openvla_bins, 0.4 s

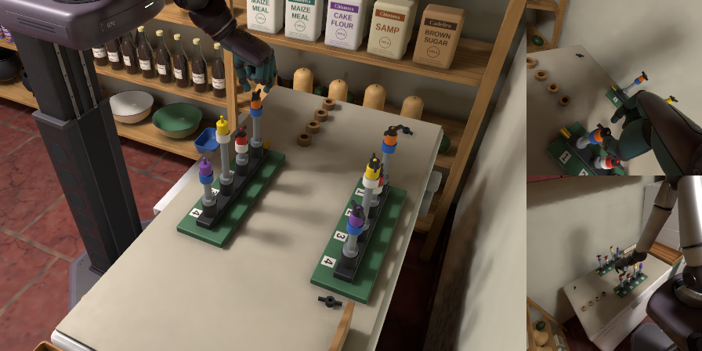R -13 -191 986, 3 76 65, 98 9 -16, 14, tips 15 26 124, 15 68 125, 7 43 71, -10 40 63, -22 39 56. Base. Camera 739, 0 -75 -66

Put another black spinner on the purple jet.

196 105 140 111 114 104 38 128 128 128 128 128 128 128 128 129 128 128 130 128 128 130 128 128 128
